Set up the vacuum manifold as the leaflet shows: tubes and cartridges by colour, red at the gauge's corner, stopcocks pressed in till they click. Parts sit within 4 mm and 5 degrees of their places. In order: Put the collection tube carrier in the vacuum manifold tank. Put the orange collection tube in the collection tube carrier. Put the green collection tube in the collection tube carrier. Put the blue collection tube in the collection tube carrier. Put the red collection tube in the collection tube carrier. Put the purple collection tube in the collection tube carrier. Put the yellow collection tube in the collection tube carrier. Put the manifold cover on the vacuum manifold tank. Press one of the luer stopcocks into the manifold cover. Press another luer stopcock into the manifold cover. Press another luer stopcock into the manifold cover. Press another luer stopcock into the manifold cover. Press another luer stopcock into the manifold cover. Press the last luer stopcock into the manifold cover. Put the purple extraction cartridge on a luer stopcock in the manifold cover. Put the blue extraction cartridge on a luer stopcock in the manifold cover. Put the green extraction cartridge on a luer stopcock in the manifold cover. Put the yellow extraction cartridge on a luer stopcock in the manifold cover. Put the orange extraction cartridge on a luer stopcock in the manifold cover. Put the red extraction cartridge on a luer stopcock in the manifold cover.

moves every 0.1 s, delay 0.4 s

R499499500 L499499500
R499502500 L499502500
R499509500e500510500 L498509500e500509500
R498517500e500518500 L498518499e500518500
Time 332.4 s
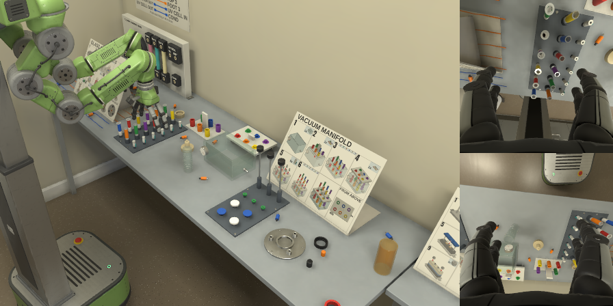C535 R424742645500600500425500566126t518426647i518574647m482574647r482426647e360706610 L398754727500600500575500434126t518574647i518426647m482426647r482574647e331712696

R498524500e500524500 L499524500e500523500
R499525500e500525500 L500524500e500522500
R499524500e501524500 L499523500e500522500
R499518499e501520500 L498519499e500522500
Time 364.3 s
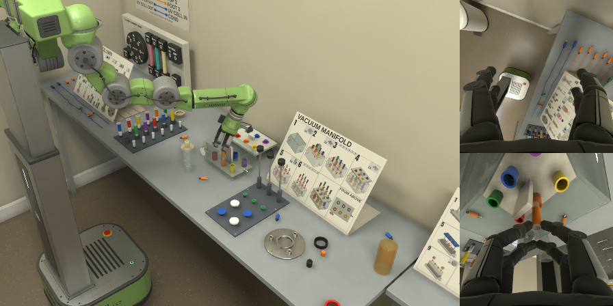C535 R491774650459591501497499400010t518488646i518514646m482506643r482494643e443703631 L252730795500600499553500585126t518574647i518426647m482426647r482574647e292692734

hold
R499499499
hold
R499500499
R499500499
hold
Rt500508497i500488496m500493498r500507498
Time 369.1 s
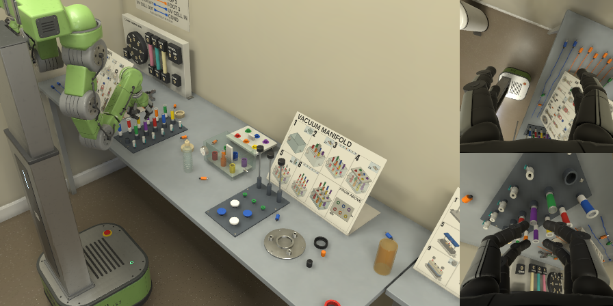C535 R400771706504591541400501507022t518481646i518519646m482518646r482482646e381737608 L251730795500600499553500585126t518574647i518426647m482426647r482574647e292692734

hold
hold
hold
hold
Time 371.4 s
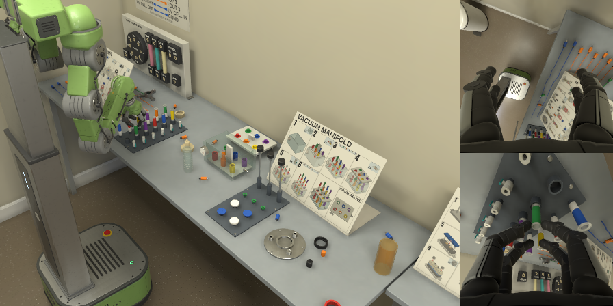C535 R396779705505591540401500511015t518485647i518515647m482511646r482489646e381738606 L251730795500600499553500585126t518574647i518426647m482426647r482574647e292692734

R503460500500505500500
R512459502500508500500
R524463506500512500500
R538475511500515500500
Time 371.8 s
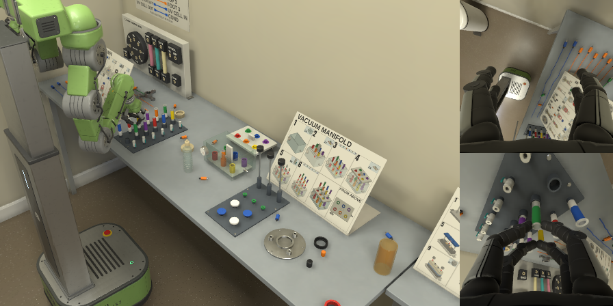C535 R396773705505591540401500512010t518488646i518514646m482506643r482494643e381737607 L251730795500600499553500585126t518574647i518426647m482426647r482574647e292692734

R548488514500517500500
R552495514500517500500
R553497514500517500500
R552497513500518499500
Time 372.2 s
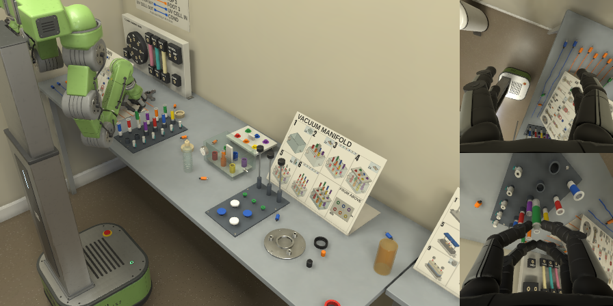C535 R401759707509591540403500523010t518488646i518514646m482506643r482494643e382735614 L251730795500600499553500585126t518574647i518426647m482426647r482574647e292692734

R552497512500518499500
R553496508500518499500
R553496504500518499500
R551496497500519499500
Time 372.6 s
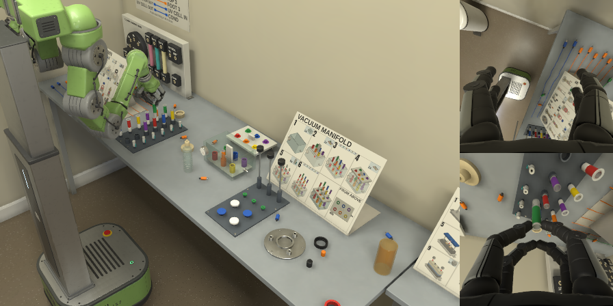C535 R423755713518591536411499546010t518488646i518514646m482506643r482494643e387734627 L251730795500600499553500585126t518574647i518426647m482426647r482574647e292692734

R550496491500519500500
R548496484501519500500
R546496478501519499500
R543496471500519499500
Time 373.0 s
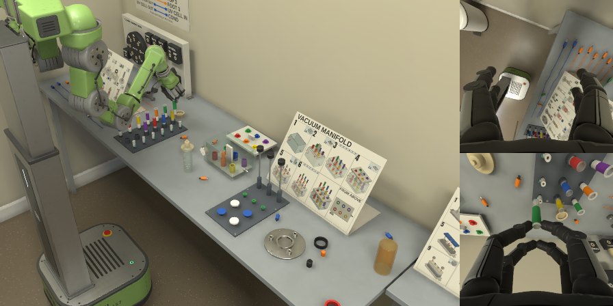C535 R448754717528592529428500570010t518488646i518514646m482506643r482494643e397731640 L252730795500600499553500585126t518574647i518426647m482426647r482574647e292692734

R541496466500518499500
R538497461500518499500
R535497458500518499500
R533496457500517500500
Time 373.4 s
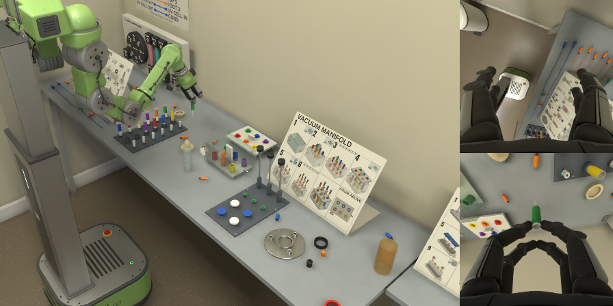C535 R468752710535592521450499587010t518488646i518514646m482506643r482494643e404728643 L252730795500600499553500585126t518574647i518426647m482426647r482574647e292692734

R532496456499517500500
R532497456499517500500
R531501457500517500500
R526513463500516499500
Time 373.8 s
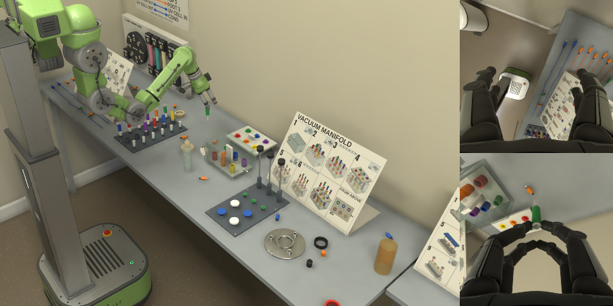C535 R484751694539591511475499597010t518488646i518514646m482506643r482494643e410728640 L252730795500600499553500585126t518574647i518426647m482426647r482574647e292692734

R519526472500514499500
R510532484500511499500
R503532493500507500500
R499526498499504500500
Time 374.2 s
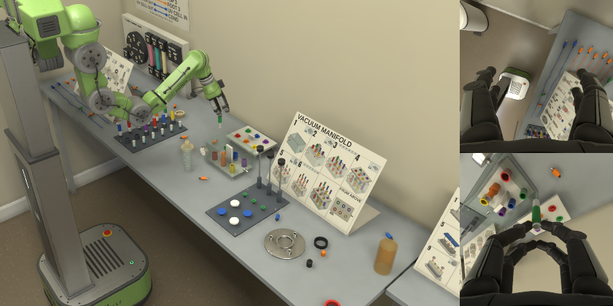C535 R498751676540592501499499600010t518488646i518514646m482506643r482494643e415727637 L252730795500600499553500585126t518574647i518426647m482426647r482574647e292692734

R499517499
R499508499
R500502499
hold
